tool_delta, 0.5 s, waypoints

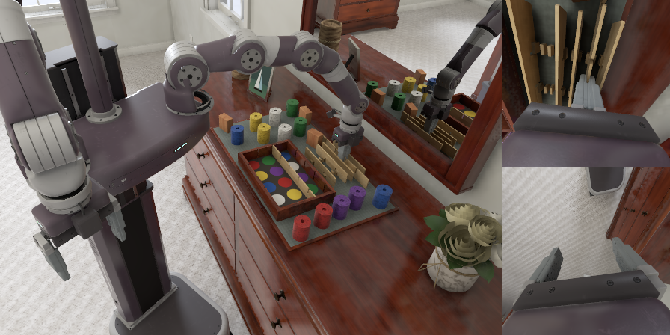R -256 516 381, 0 100 0, 65 0 76, 94. L 341 835 1033, 0 100 0, 91 0 42, 3. Base. Camera 877, 1 65 76, 100 -2 0

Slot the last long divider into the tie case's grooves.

R500499500500500500500 L500492436500500490497 B500500500
